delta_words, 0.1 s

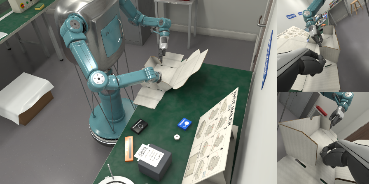R 6 1073 1158, 4 100 7, 45 -9 89, 0, tips 34 79 92, 22 107 123, 5 40 64. L 52 1042 1395, -9 99 -11, 0 11 99, 0, tips 34 -79 92, 22 -101 126, 5 -40 64. Base. Camera 1880, -7 69 72, 99 10 0

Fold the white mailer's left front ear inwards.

R left 2 down 8 near 3 tipnear 2 tipleft 1t500500499i501493502m500500500 L right 44 up 9 away 23 cw 2 tipright 1t500500500i500500500m500500500 B500500500
